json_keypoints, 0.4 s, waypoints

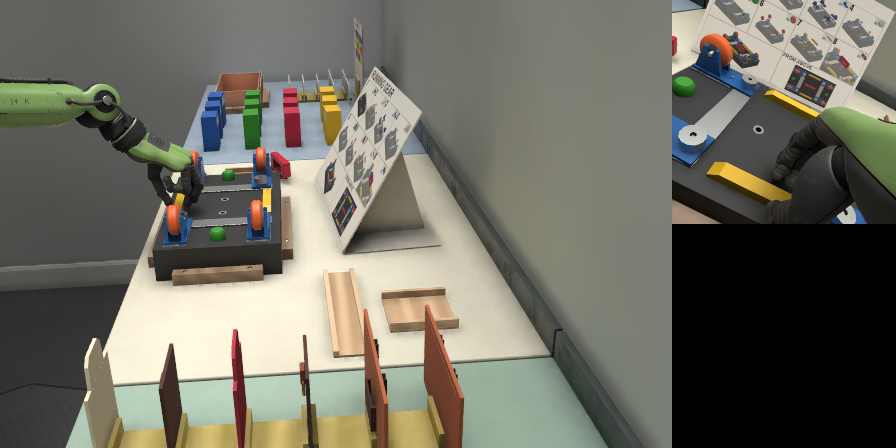R 355 -297 84, 9 13 -99, 87 -50 1, 20, tips 15 30 124, 24 64 125, 6 65 125, -10 40 66. Base. Camera -80 -1523 566, 49 78 -39, 84 -55 -3
{"arm": {"points": [344.2, -312.7, 202.9, 337.6, -287.2, 84.1, 372.1, -306.9, 84.6], "thumb": [15.1, 29.8, 124.3], "index": [23.8, 64.3, 125.4], "middle": [6.3, 64.7, 125.2], "ring": [-10.0, 40.2, 65.9]}, "base": [0.0, 0.0, 0.000]}

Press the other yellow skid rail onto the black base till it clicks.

{"arm": {"points": [337.7, -295.5, 210.9, 330.7, -266.6, 92.9, 365.5, -286.5, 92.8], "thumb": [15.3, 30.3, 124.3], "index": [23.8, 64.4, 125.4], "middle": [6.2, 63.9, 125.1], "ring": [-10.0, 40.2, 66.0]}, "base": [0.0, 0.0, -0.001]}
